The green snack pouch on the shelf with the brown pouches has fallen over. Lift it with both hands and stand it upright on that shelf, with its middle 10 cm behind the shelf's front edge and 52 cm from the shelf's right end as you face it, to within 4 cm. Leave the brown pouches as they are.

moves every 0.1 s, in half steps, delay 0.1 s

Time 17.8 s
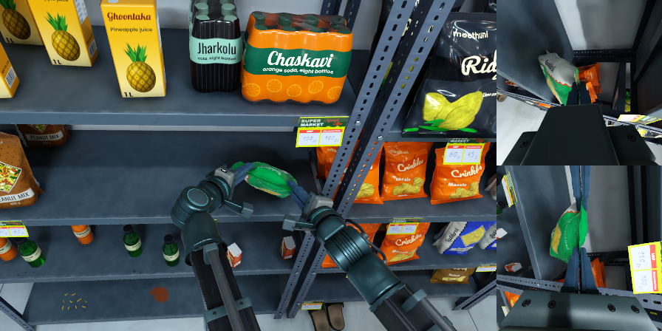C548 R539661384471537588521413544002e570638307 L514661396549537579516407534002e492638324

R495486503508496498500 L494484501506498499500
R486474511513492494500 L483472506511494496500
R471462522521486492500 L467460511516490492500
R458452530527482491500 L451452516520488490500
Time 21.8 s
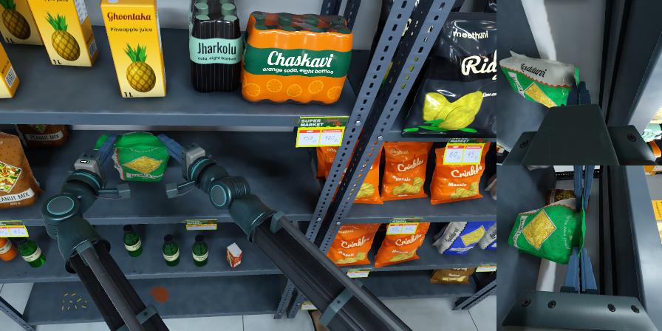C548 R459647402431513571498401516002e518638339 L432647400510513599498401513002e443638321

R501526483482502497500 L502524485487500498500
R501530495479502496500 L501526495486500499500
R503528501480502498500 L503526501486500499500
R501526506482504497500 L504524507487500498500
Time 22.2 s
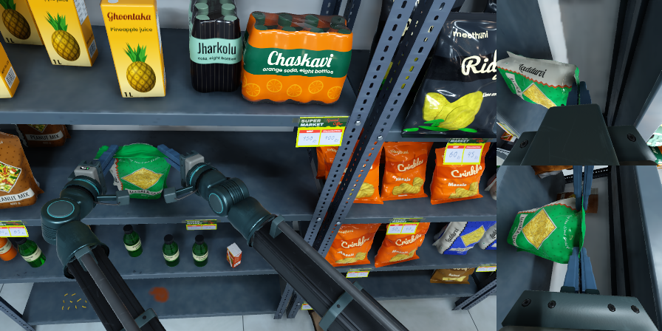C548 R459653400432523570497404529002e518638337 L432653397510523597497403523002e443638318

R500526512484504496500 L503522512487500498500
R498518520489502497500 L500516519490500499500
R498508527492500498500 L498508524
R497504530495500499500 L497502530497500499500
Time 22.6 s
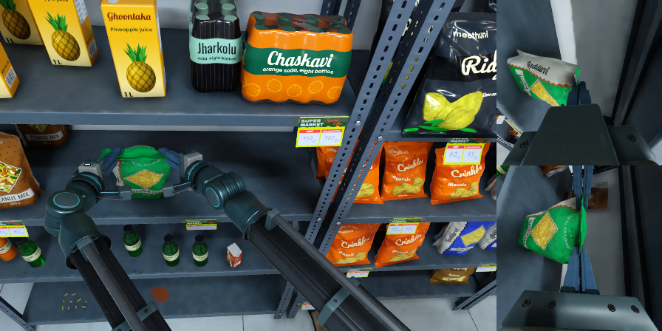C548 R458658403434531569496408538002e516638340 L432658401510531594496405532002e442638323

R496500533 L495500531
R493498535497500499500 L495498534500500500500
R493498535 L495496534500500500500
R494498529 L495496531
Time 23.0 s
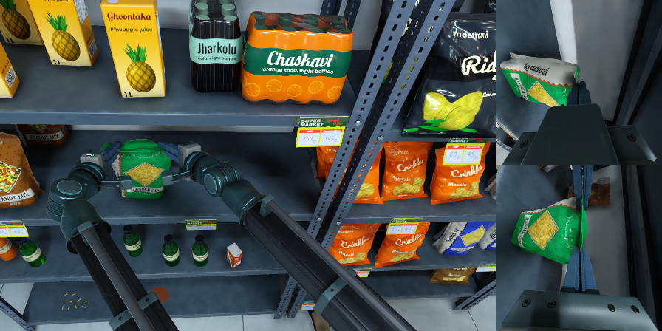C548 R457659411434533568496409540002e514638348 L430659408510533594496406534002e440638330

R496496521 L496494521
R499496510 L499494510
hold
R502494499
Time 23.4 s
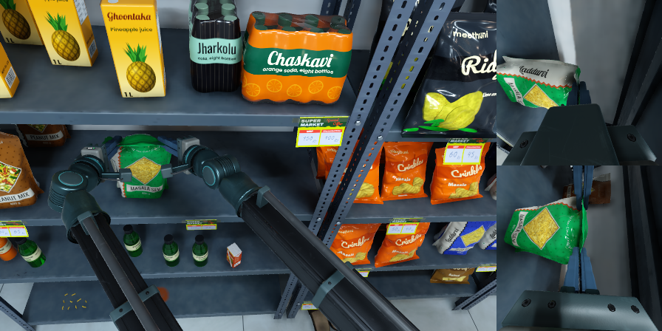C548 R456659415434533568496409540002e513638353 L429659412509533594496406534002e439638335

hold
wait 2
R502496499500500500511 L502494499500502500511
hold
hold
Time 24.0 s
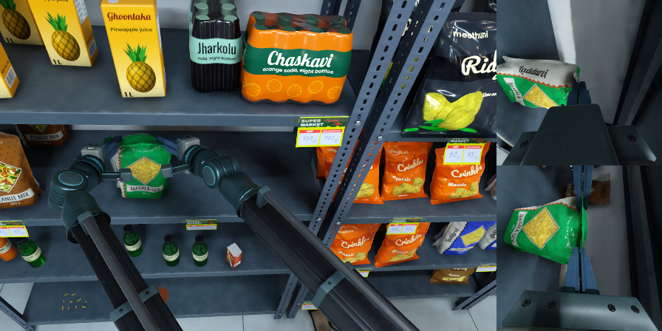C548 R456659415434533568496409540002e513638353 L429659412510533594496406534002e439638335

hold
L503496498498500501497
hold
hold
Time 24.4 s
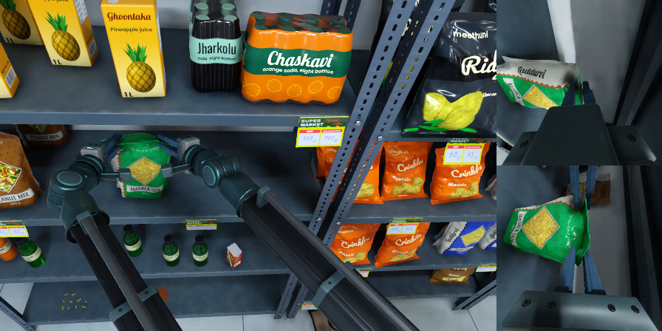C548 R456659415434533568496409540013e513638353 L429659412510533594496406534013e438638335

L503494498500500500509
hold
hold
R502496499500500500516 L502494499500500500517
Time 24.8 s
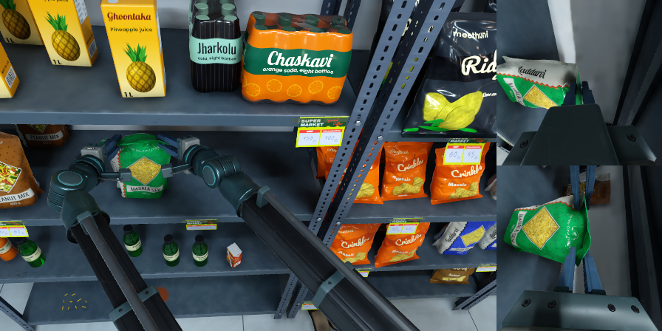C548 R456659415434533568496409540013e513638353 L429659412510533594496406534012e439638335

R503494498 L501492497501500502500
R507490496503500501531 L498490497501500502517
R514486496505500501500 L492486495503500501500
R519482496508500502540 L486482492507500500514
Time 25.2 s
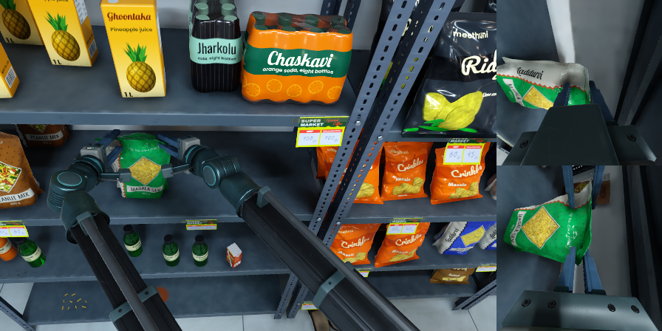C548 R456659415434532568496408540013e513638352 L428659412510533594496406533042e438638334

R523478495511498503534 L482478490510500501500
R526476493513498502526 L481476488510500501508
R527476491513498502500 L482474485511500503500
R521474485513498502500 L487472482511500503500
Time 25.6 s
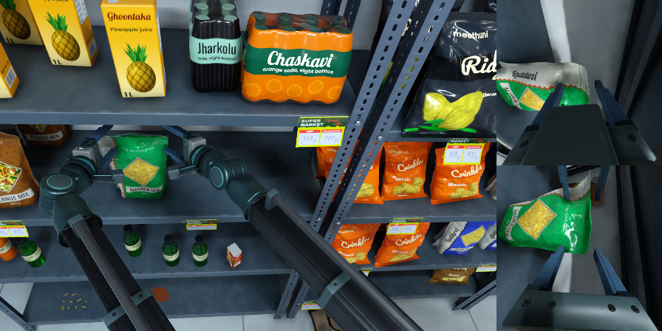C548 R460655414433527569497406533063e517638351 L425655411510527596497404528064e435638332

R516476481511500503500 L491476477510500501500
R512480477508500502500 L498480473507500500500
R509486472505500501500 L502484473
R507490470504500500500 L506488471503500501500
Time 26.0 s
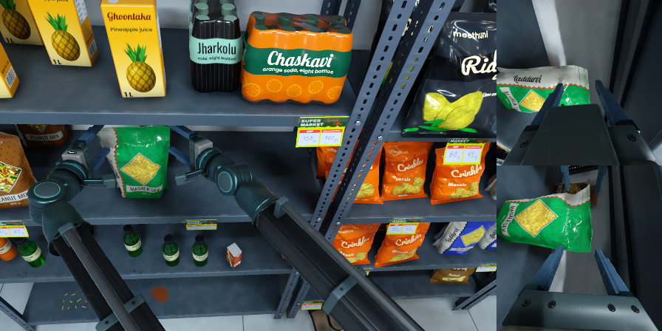C548 R463651411432521570498404526063e521638346 L422651407510521597498402521064e433638328

R505494474 L504492472
R503496477 L504494476
R502496485 L503496486
L503496493
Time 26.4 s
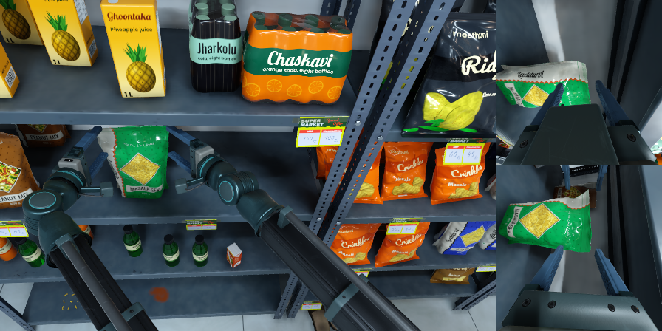C548 R464650405432520571497403525063e522638341 L423651401510520598498402520064e434638323

hold
hold
hold
hold
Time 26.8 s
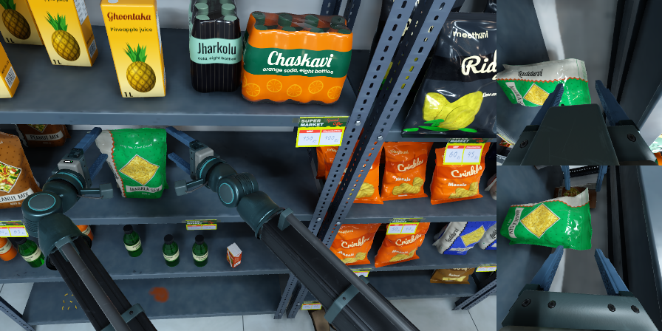C548 R464650405432520571497403524063e522638341 L423651401510520598498402520064e434638322

L505494497
R505494497
hold
L502494496
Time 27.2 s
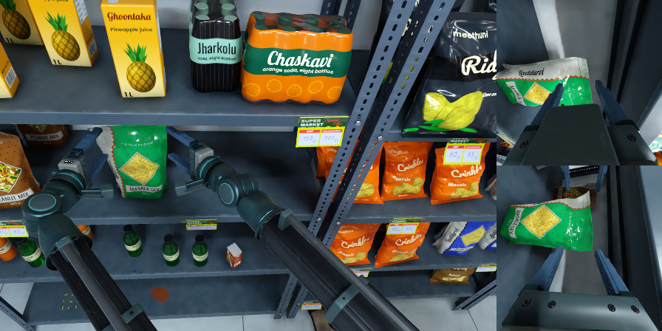C548 R464650405432520571497403524063e522638341 L423651401510520598498402520064e435638322

hold
hold
hold
L503494498500500500500
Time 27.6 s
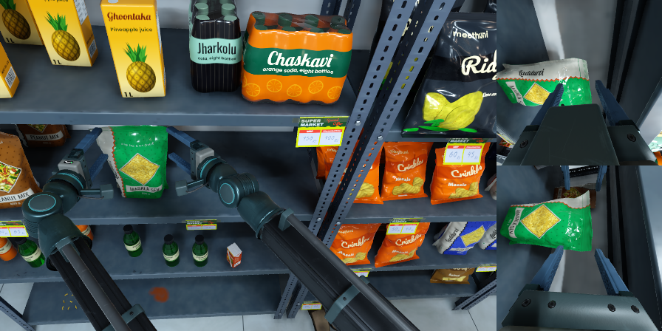C548 R464650405432520571497403524063e522638340 L423651400510520598498402520064e435638322

hold
hold
hold
hold
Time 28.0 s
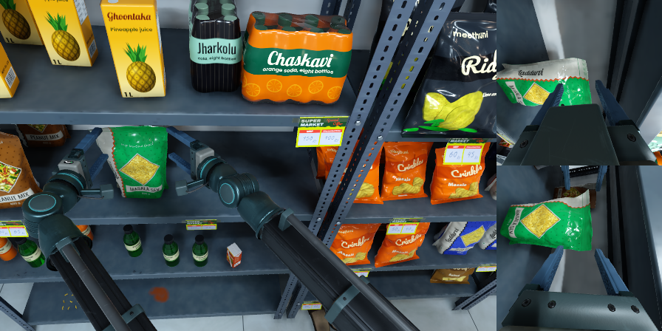C548 R464650405432520571497403524063e522638340 L423650400510520598498402520064e435638322

hold
hold
hold
hold
hold
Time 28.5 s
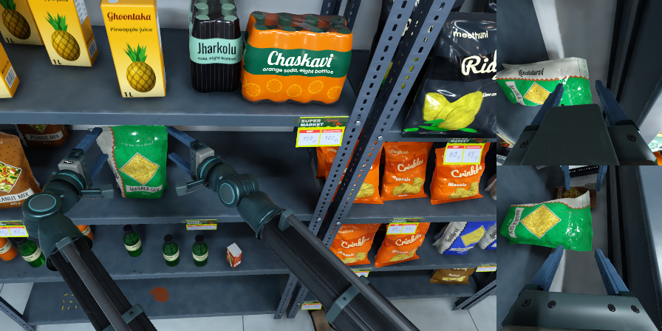C548 R464650405432520571497403524063e522638340 L423650400510520598498402520064e435638322

hold
hold
hold
hold
hold
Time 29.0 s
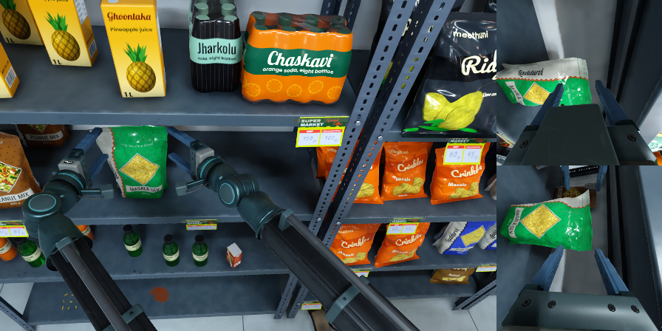C548 R464650405432520571497403524063e522638340 L423650400510520598498402520064e435638322

R503496482 L503494482
R506496464 L504494465
R508494439 L508494439
R511494421 L511494421
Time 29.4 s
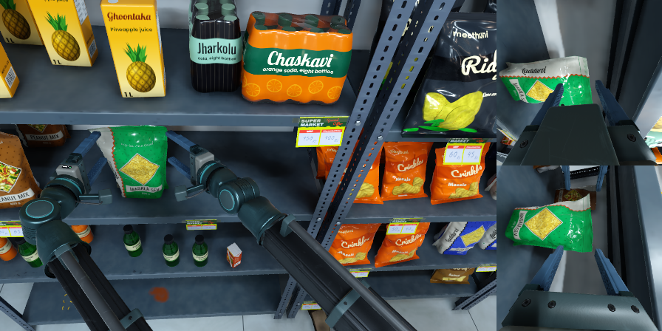C548 R464650400432520571497403524063e523638337 L424650396510519598498402520064e435638318

R511496414 L510496412
R509496415 L510496417
R509496434 L509496434
R507496454 L507496454
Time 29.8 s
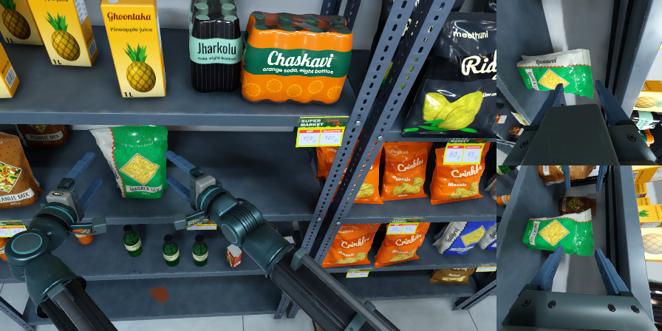C548 R466650382432520571497403524063e526638322 L426650378510520598498402520064e438638303

R504496476 L504496476
R501498490500498500500
hold
hold
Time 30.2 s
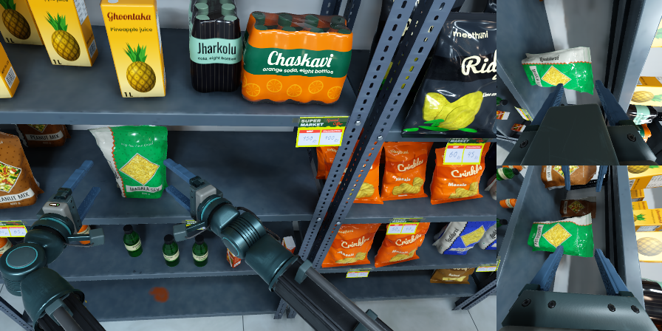C548 R467650378432520570497403524063e527638316 L426650374510520598498402520064e439638297

hold
hold
hold
hold
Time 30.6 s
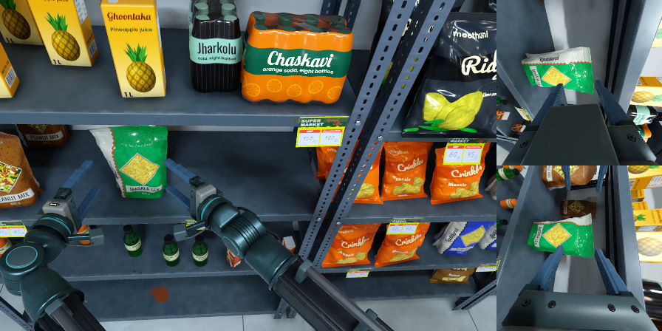C548 R467650378432520570497403524063e527638316 L426650374510520598498402520064e439638298

hold
hold
hold
hold
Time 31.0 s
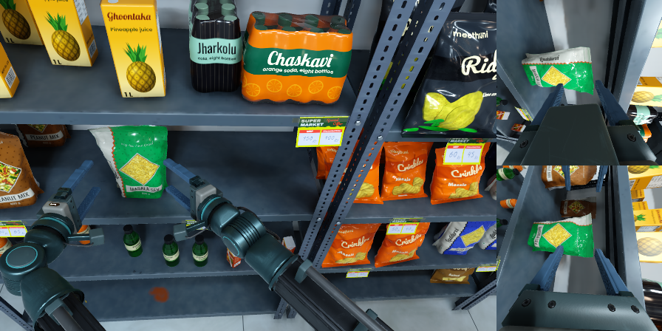C548 R467650378432520570497403524063e527638316 L426650374510520598498402520064e439638298

done
